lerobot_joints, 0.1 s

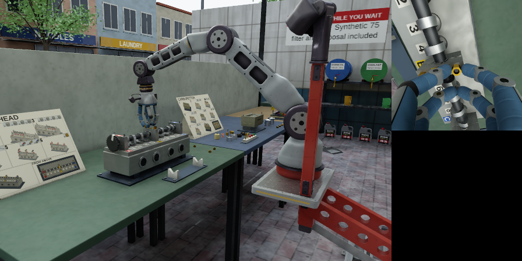R joints -9 42 71 -4 69 23, 953 84 198, -2 -7 -100, 97 -22 -1, 13, tips 18 -14 147, 18 15 147, -18 8 145, -18 -8 145. Torso joints 391. Base. Camera 57 1088 441, 53 -83 -20, -84 -54 2
{"j1.pos": -8.7, "j2.pos": 42.3, "j3.pos": 70.6, "j4.pos": -4.2, "j5.pos": 69.0, "j6.pos": 23.1, "grip.pos": 10, "thumb_x.pos": 18.5, "thumb_y.pos": -14.1, "thumb_z.pos": 146.7, "index_x.pos": 18.4, "index_y.pos": 14.7, "index_z.pos": 146.8, "middle_x.pos": -18.4, "middle_y.pos": 7.7, "middle_z.pos": 144.5, "ring_x.pos": -18.4, "ring_y.pos": -7.6, "ring_z.pos": 144.6, "t1.pos": 391.4, "forward.pos": 0.0, "left.pos": 0.0, "turn_left.pos": 0.0}

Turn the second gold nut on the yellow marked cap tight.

{"j1.pos": -8.6, "j2.pos": 42.3, "j3.pos": 70.5, "j4.pos": -4.2, "j5.pos": 67.1, "j6.pos": -7.5, "grip.pos": 12, "thumb_x.pos": 18.5, "thumb_y.pos": -16.6, "thumb_z.pos": 146.7, "index_x.pos": 18.4, "index_y.pos": 16.2, "index_z.pos": 146.8, "middle_x.pos": -18.4, "middle_y.pos": 10.7, "middle_z.pos": 144.5, "ring_x.pos": -18.4, "ring_y.pos": -10.6, "ring_z.pos": 144.6, "t1.pos": 391.4, "forward.pos": 0.0, "left.pos": 0.0, "turn_left.pos": 0.0}
